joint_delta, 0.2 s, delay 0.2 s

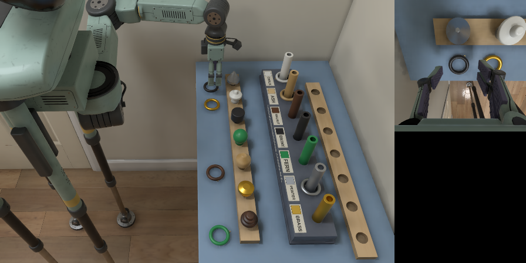R joints -101 98 80 115 78 95 -16, 549 291 71, 1 0 -100, 0 -100 0, 70. Torso joints 618. Base. Camera 475 -631 901, 1 62 -78, 100 -1 0

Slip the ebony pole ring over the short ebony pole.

R486480532517530481503500 B500500500
